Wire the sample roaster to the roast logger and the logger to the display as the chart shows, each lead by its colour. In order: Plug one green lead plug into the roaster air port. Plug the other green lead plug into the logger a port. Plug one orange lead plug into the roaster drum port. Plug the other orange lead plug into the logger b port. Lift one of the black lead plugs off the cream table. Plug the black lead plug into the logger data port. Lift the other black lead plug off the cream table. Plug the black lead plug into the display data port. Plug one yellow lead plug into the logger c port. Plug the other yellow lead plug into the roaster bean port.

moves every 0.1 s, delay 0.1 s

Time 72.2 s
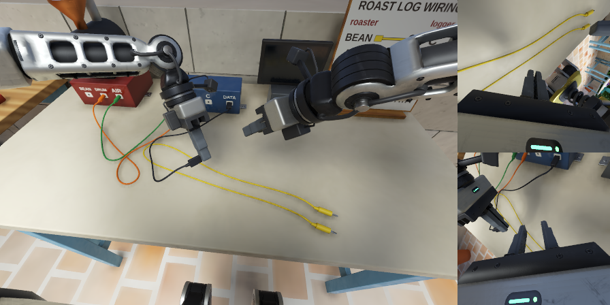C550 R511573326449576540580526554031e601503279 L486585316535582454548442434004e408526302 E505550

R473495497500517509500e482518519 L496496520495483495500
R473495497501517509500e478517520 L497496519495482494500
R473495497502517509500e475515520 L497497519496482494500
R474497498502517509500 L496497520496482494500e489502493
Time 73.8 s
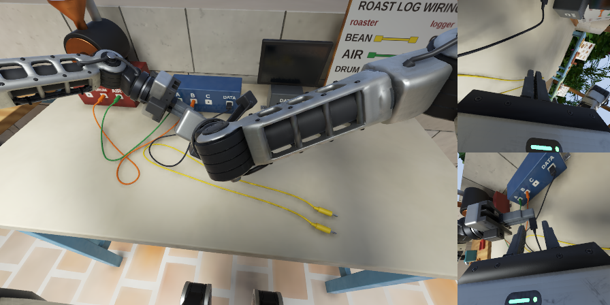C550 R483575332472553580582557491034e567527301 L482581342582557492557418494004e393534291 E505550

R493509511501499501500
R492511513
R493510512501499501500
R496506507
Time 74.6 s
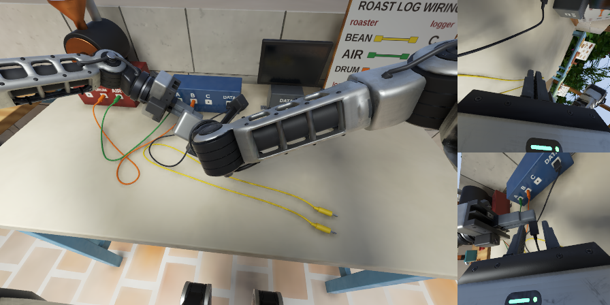C550 R479580337470551580581558494023e565531301 L482581342582557492557418494004e393534291 E505550

hold
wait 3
L500500500500500500521
hold
hold
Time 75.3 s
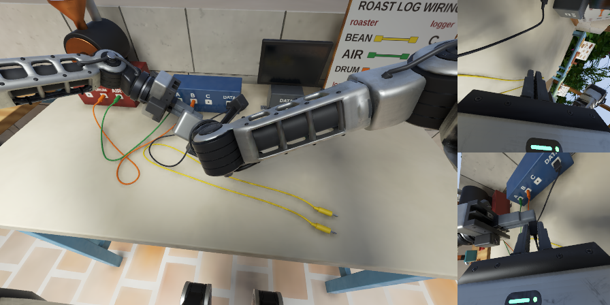C550 R479580337470551580581558494016e565531301 L482581342582557492557418494021e393534291 E505550

hold
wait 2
R505503497 L490494501
R512507496500500499500 L481487502500500500506
R523509499500500497500e516496498 L478484502
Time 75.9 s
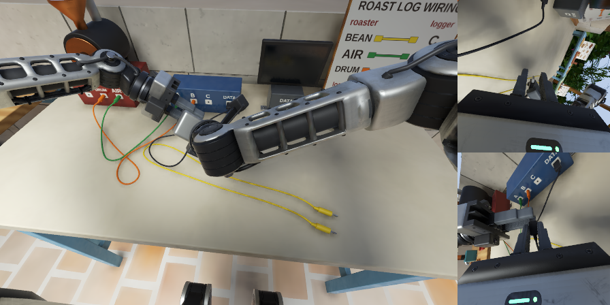C550 R481581336470551580581558493016e567532300 L479579343582557492557418494027e391533290 E505550

R532508505499500494500 L481486501
R540506511499500490500 L488492501
R544504516499500488500
R546504518498500488500e528484490
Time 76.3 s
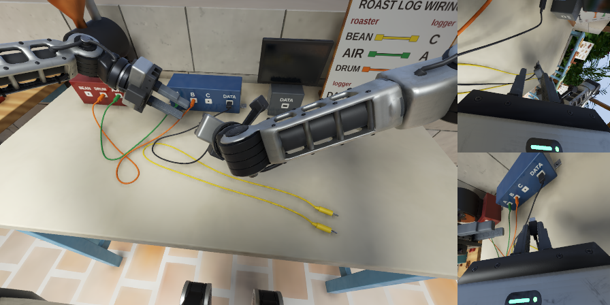C550 R493583338474554580586551493016e575528299 L472574343582557492557418494031e389531287 E505550

R547504518498501488500e526481489
R547503518499501487500e523483489 L500500500
R547503518499501487500e520485489
R547503518498501487500
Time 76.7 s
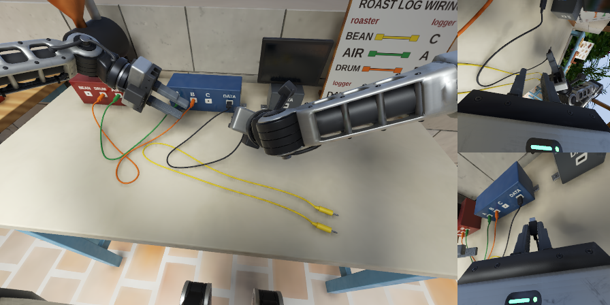C550 R513584346485560579594534492016e586521294 L472574343582557492557418494031e389531287 E505550

R546505517498500487500
R544505519498500488500e514491490
R542506520498501489500e509492493
R533509523499501489500e501497499
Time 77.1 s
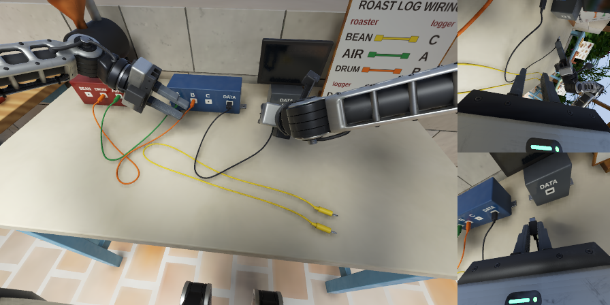C550 R535587355499564577599514491016e594516289 L472574343582557492557418494031e389531287 E505550

R524513525499500491500e494502504
R513515524499500493500
R506513520500500495500
R502508511
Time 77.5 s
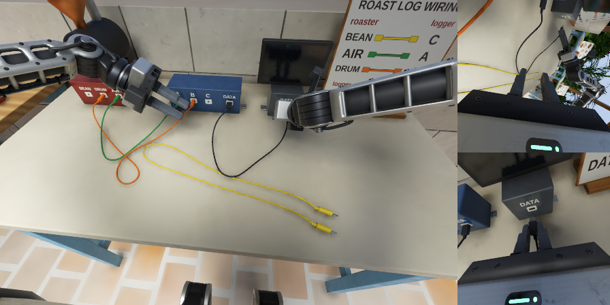C550 R544592365507565576599501490016e591518291 L472574343582557492557418494031e389531287 E505550

hold
hold
hold
R500499505500501500500
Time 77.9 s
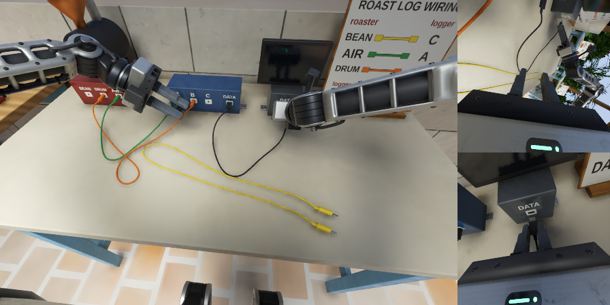C550 R544594367507564576600500490016e590519292 L472574343582557492557418494031e389531287 E505550

R501498509
R501498510
R501499509
R500500511
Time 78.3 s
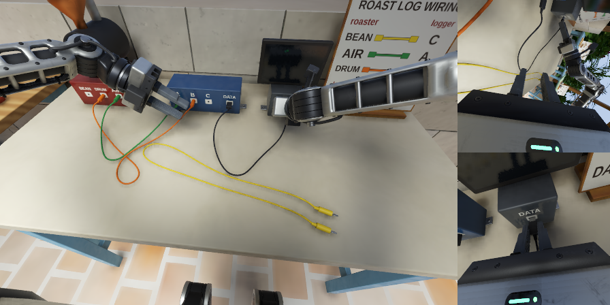C550 R545593370508564576599500489016e589519292 L472574343582557492557418494031e389531287 E505550

R501499513
R502499512
R501500509
R501499502
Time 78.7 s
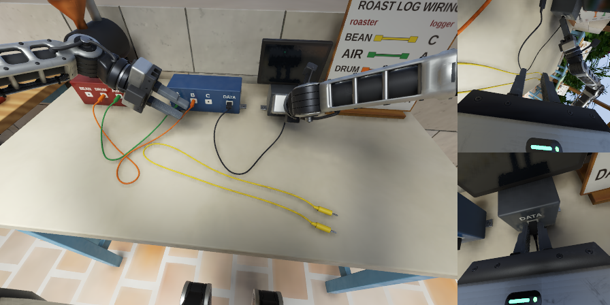C550 R545593373508565575599500490016e588520293 L472574343582557492557418494031e389531288 E505550

R500499499e501497499
R500499498
hold
hold
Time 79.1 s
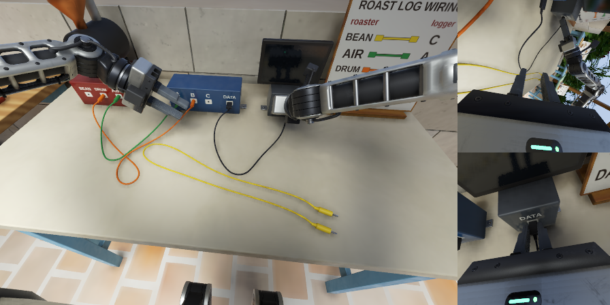C550 R545593372508564576599500490016e588519293 L472574343582557492557418494031e389531287 E505550

R500499498500500500516
hold
hold
hold
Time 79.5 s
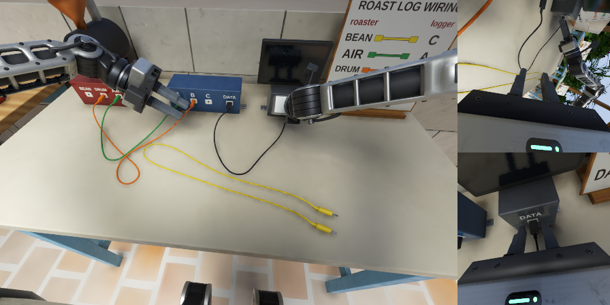C550 R545593372508564576599500490032e588519293 L472574343582557492557418494031e389531287 E505550

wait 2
R499492493 L509501495502504502500
R499483485 L518503489504508505500
R504476479500497500500 L527504482507511508500
R511475476500493500500e532489477 L531505479509513509500
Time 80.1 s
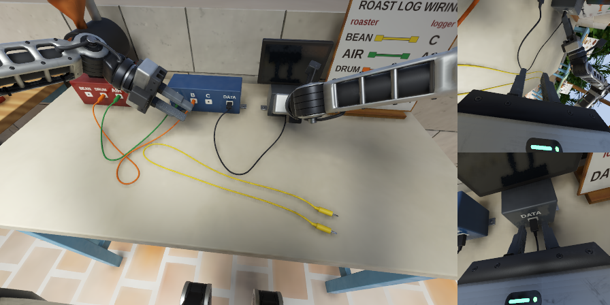C550 R544590369508564576599500490032e590517291 L476575341579560489559420488031e391531289 E505550

R520478476500489500500e542496468 L533505478510514508500
R526483478499486500500e546504461 L533505479511514507500
R529486481499484500500e546509455 L532505480512514506500
R528488482500484500500e540511455 L531505480512514505500e520489513
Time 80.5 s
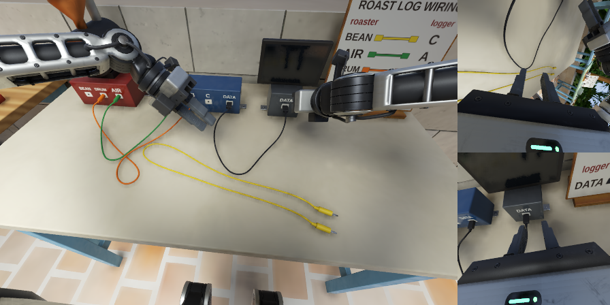C550 R552580359497565576600500504032e607514278 L490577332568571484563431465031e397527295 E505550

R523490486501487501500e528510462 L531505480512515503500e520490514
R516493490500491501500e517506474 L530505480513515502500
R508496495500495500500e508500486 L529505481513514501500
L529505481512514500500
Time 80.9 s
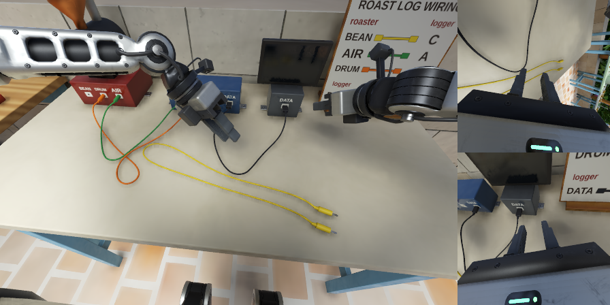C550 R562576352482564574597501523032e620518262 L503579323561578484556443440031e406523301 E505550

L529505481512515499500
L529504482513515498500
L528504481512515497500
L527504482512514496500
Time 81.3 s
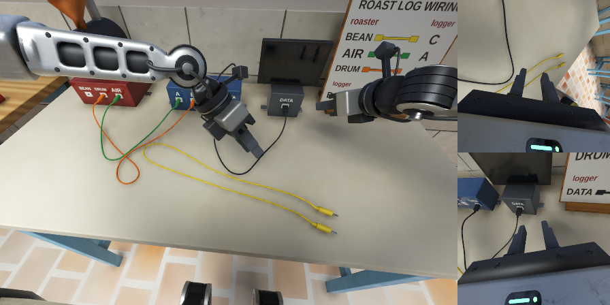C550 R562575352481564574597500525032e620518261 L516581315558580485540456419031e415522306 E505550

L527504482511515495500
L527505482511515495500
L527505483510515494500
L526504483510515493500
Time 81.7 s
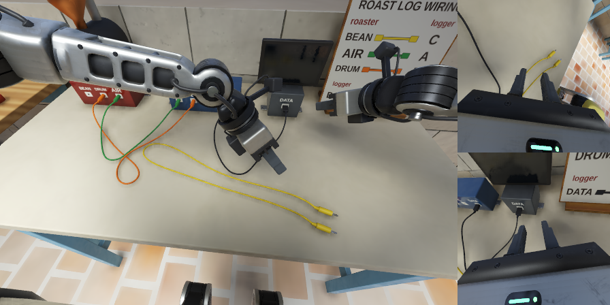C550 R562575352481564574597500525032e620518261 L527583307560579486518470406031e424523309 E505550

L525505484509515492500
L524506484509515492500
L523509485508515491500
L522511486507515491500
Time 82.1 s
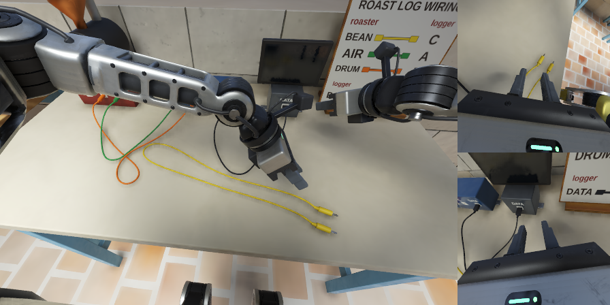C550 R562575352481564574597500525032e620518261 L538585300565574482493482402031e433528311 E505550

L520514487507515491500
L517515488506515491500
L513515491505513492500
L509513495503509494500
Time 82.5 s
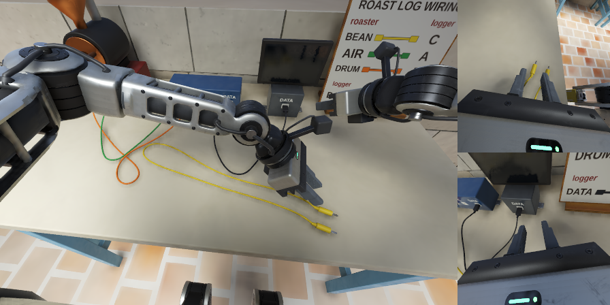C550 R562575352481564574597500525032e620518261 L547591294569567474470495405031e438539311 E505550

L504508498502505497500
L501503499
hold
hold
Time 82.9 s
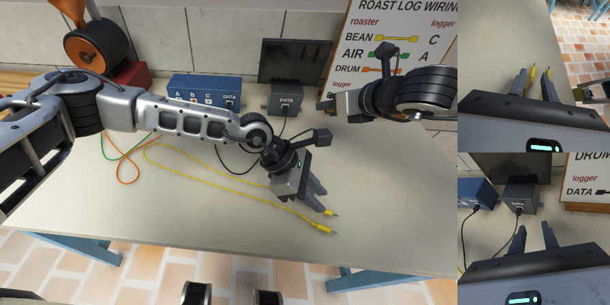C550 R562575352481564574597500525032e620518261 L549595293570565470461500408031e440545310 E505550

L507506497499501499489
L514512494499502499488
L513514495
L506513496
